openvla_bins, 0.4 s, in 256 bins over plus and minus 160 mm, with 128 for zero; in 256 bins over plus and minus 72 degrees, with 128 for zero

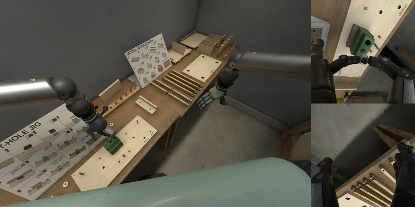R 354 2 760, 0 59 80, -99 13 -9, 126, tips 0 -75 145, 23 74 147, 0 74 147, -23 74 147. L -241 164 601, 19 70 69, 92 11 -37, 13, tips 0 18 129, 23 -82 144, 0 -13 130, -23 -82 144. Base. Head -9 53. Camera 734, 0 -60 -80

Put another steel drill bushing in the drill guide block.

128 128 128 128 128 128 255 128 128 128 128 128 128 128 128 128 128 128 128 128 132 127 128 129 129 0 128 128 128 128 128 128 128 128 128 128 128 128 128 128 128 128 128
